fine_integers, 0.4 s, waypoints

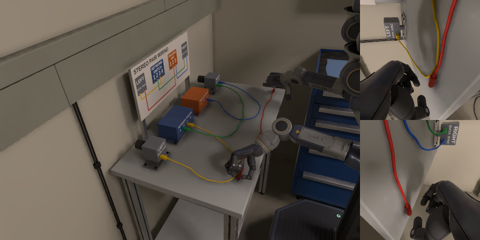R 381 -414 29, 4 -76 -64, 100 5 0, 14, tips 17 27 107, 17 68 108, 6 43 74, -10 41 66, -21 39 59. L 372 326 27, -1 77 -64, -100 -1 0, 10, tips 17 -29 106, 18 -65 107, 6 -44 73, -10 -40 65, -22 -39 59. Base. Camera 206 966 736, 42 -72 -56, -89 -45 -9
38098,-41411,2939,16566,17380,-7704,1380,1676,2673,10683,1706,6777,10817,631,4329,7440,-991,4060,6554,-2092,3913,5919,37171,32613,2693,-17159,16914,7993,986,1725,-2938,10598,1756,-6493,10716,626,-4355,7313,-978,-4047,6544,-2154,-3927,5912,0,0,0

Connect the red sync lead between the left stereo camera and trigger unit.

38027,-41368,912,16749,17158,-7848,1379,1678,2671,10602,1662,6784,10816,551,4334,7403,-995,4061,6558,-2149,3953,5947,37166,32274,372,-17198,16879,8026,1101,1723,-2840,10591,1762,-6466,10751,627,-4360,7405,-979,-4019,6636,-2119,-3935,5958,3,-6,-3
